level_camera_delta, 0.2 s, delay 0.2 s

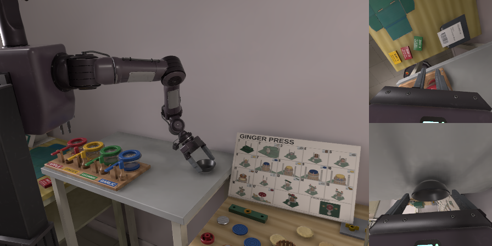R 54 605 1156, 57 74 -35, 53 0 85, 110. L -672 524 1466, 0 100 0, 88 0 47, 24. Base. Camera 636, -2 33 94, 100 7 0

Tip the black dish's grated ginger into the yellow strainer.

R499488501 L500500500 B500500500
